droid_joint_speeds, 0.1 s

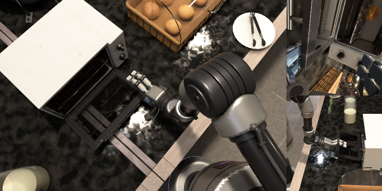R joints -29 70 115 -15 -67 -92, 500 331 110, 63 62 -47, 33 33 88, 120. Torso joints 181. Camera 217 311 930, 27 -1 -96, -6 -100 -1

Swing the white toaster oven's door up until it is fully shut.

[-0.06, -0.30, 0.19, 0.08, -0.13, -0.04, 0.00, 0.000]
